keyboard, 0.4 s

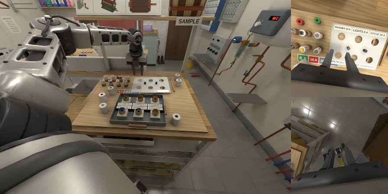R 441 253 36, 0 100 0, 62 0 -78, 32. L -46 293 561, 2 98 18, 99 0 -12, 37. Base. Head 38 41. Camera 398, 0 66 75, 100 0 0

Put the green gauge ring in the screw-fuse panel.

L> a61 f14 w68 i3 q9
